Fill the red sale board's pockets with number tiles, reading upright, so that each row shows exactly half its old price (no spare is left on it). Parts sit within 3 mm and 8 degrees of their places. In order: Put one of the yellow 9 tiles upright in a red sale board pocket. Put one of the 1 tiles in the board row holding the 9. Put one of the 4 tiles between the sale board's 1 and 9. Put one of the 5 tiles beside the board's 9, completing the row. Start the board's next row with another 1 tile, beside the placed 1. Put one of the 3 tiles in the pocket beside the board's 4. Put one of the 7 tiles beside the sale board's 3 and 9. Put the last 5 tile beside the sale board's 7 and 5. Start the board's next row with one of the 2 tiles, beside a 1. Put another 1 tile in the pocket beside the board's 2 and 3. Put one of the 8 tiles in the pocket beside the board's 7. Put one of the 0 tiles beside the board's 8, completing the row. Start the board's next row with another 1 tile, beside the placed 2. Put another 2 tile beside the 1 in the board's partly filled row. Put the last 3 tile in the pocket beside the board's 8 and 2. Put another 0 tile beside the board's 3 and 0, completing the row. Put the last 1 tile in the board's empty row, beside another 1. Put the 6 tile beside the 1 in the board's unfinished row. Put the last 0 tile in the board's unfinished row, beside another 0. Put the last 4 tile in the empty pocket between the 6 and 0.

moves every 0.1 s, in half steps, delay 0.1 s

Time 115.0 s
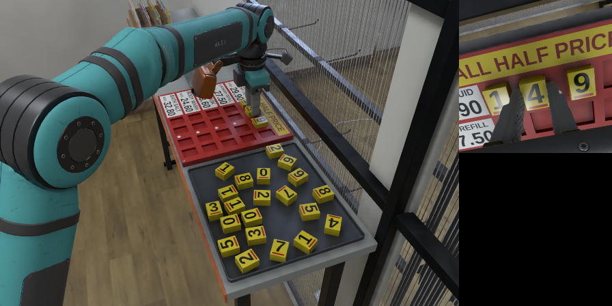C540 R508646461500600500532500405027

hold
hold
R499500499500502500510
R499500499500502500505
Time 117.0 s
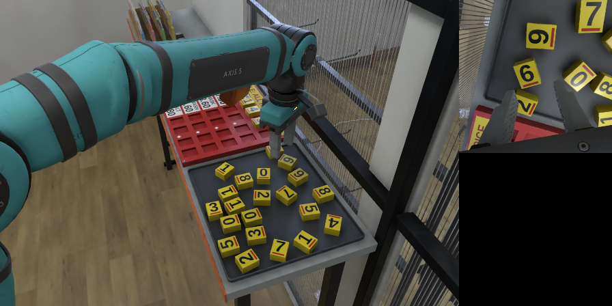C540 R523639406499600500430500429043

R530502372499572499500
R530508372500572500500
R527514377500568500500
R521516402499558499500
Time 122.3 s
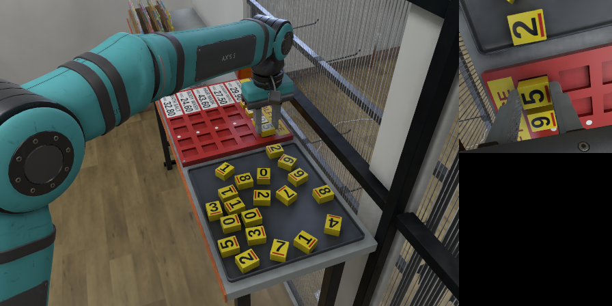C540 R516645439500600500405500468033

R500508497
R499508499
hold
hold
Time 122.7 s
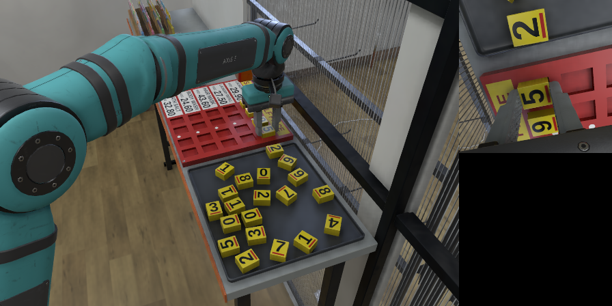C540 R516647439500600500405500468033

R499500499
hold
hold
R499500499500500500510
R499500499500500500505
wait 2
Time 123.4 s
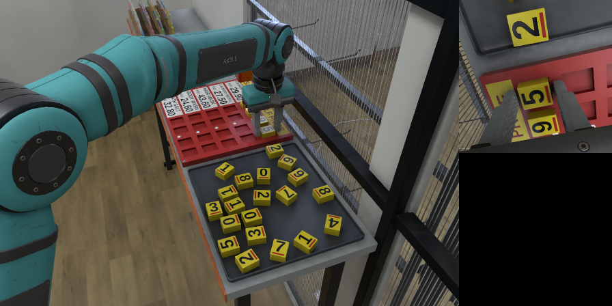C540 R516647439500600500405500468038

R497486497
R497474497
R493460493500496500500
R485456483500492500500
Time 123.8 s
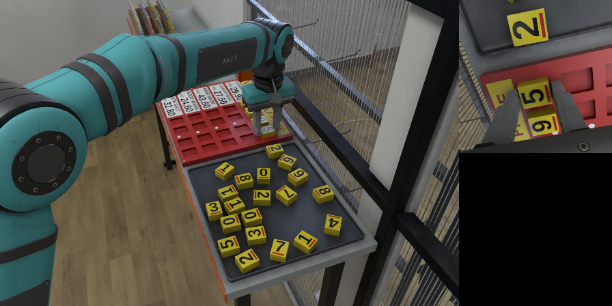C540 R516645439500600500405500468038

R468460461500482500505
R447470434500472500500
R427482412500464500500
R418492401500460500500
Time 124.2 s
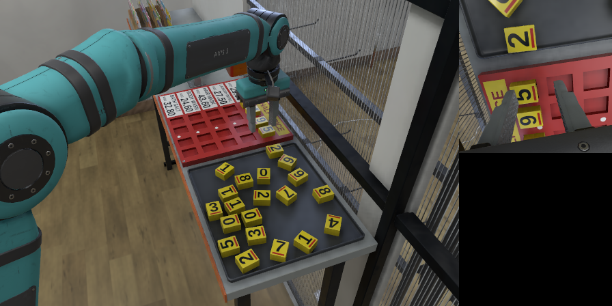C540 R510639431500600500410500457043

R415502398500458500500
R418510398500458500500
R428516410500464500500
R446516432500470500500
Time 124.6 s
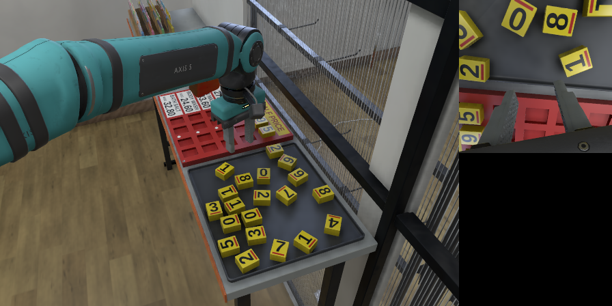C540 R495640413500600500424500435043

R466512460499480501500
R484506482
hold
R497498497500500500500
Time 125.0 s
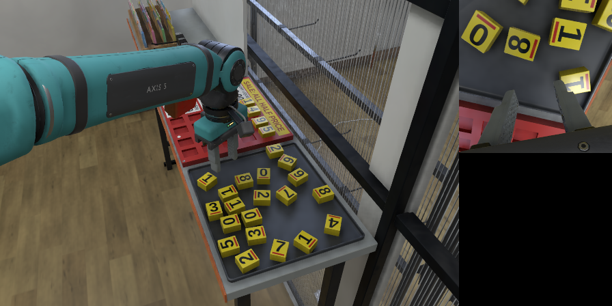C540 R490643406500600500432500426043

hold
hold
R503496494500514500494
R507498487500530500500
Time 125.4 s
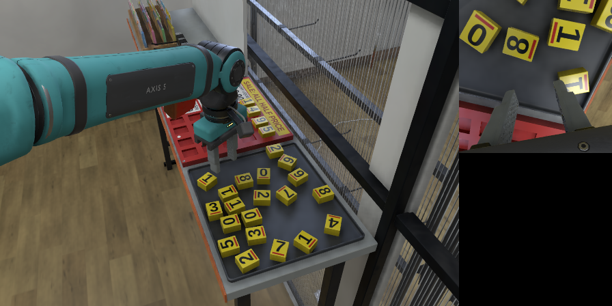C540 R490643406500600500432500427043

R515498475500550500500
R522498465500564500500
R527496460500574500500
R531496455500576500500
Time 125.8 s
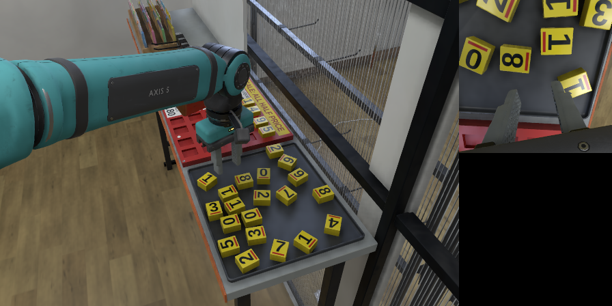C540 R493643402499600500413499451037

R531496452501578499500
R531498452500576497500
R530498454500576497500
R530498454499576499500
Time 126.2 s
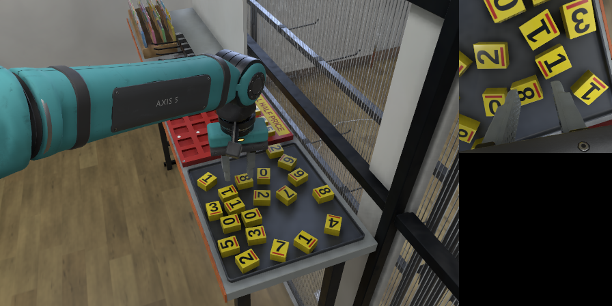C540 R499643394500600500400500497037

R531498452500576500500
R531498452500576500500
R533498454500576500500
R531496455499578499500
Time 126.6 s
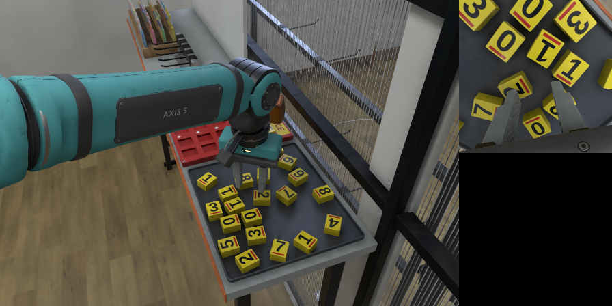C540 R505643386499600500410499544037

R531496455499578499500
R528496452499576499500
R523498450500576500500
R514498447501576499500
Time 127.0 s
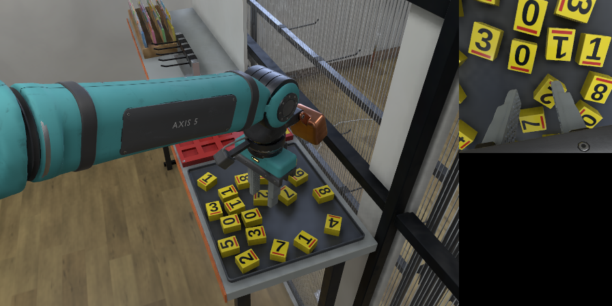C540 R511643378499600500441500580037

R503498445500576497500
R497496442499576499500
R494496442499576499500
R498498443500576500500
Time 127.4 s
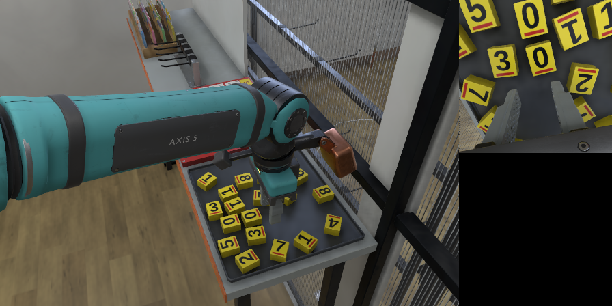C540 R512643369500600500484500599037

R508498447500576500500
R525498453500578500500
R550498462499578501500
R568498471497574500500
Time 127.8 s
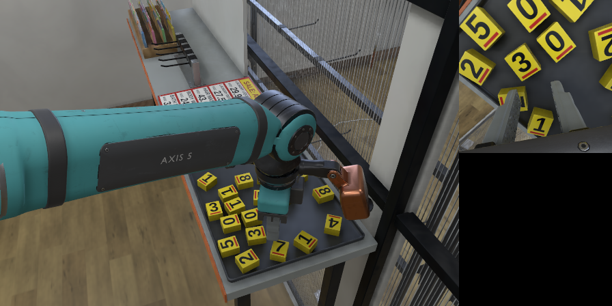C540 R515643360500600501532499595037

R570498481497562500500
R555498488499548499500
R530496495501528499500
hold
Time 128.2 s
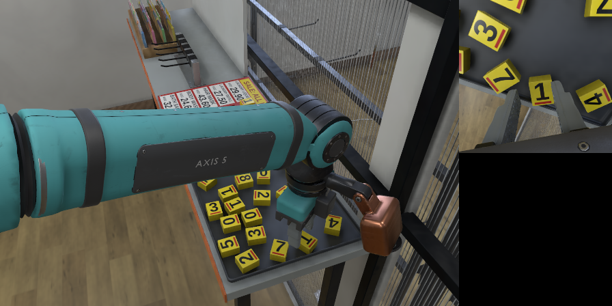C540 R526643357500600500565500576037

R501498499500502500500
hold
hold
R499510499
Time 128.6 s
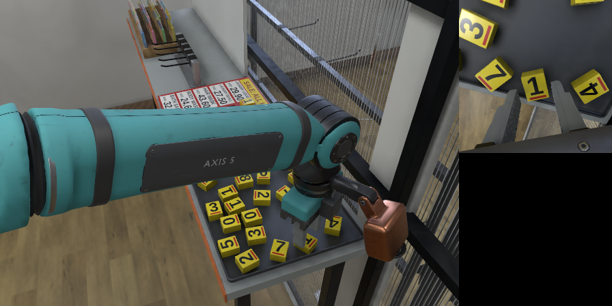C540 R527643357500600500567500575037

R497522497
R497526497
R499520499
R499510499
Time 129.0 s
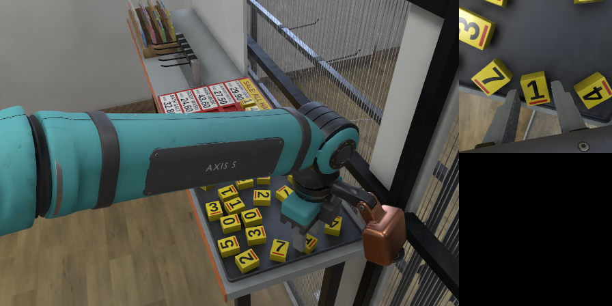C540 R527647357500600500566500575037

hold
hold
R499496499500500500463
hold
